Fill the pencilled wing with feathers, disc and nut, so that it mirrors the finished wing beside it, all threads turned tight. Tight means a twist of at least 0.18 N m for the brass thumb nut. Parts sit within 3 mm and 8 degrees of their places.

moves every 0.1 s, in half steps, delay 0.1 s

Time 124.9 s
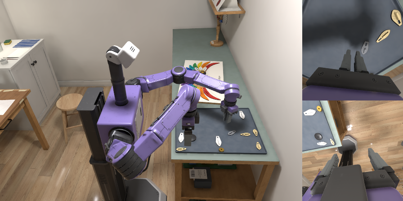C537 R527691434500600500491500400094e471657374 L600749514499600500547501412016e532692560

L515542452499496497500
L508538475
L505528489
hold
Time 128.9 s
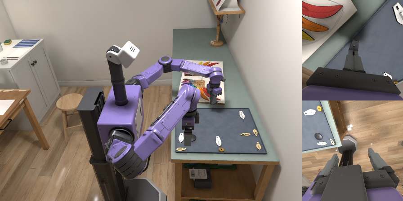C537 R527691434500600500491500400094e471657374 L584745568501600500547500412005e509689604

L451502659
L452500657500502500500
L452502657
L452500657502502501500
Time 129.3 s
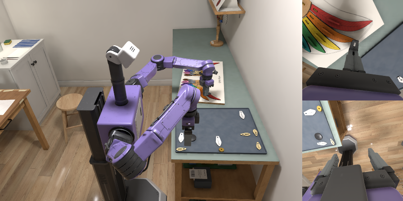C537 R527691434500600500491500400094e471657374 L577745592501600500546499411005e496691614

L452500657
L451502656
L453506651500502500500
L456510645
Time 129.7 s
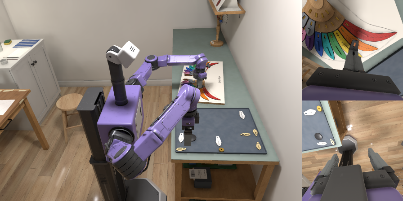C537 R527691434500600500491500400094e471657374 L570745616500600500545500411005e486694619

L460518632
L464526614502502501500
L471534591
L479542565
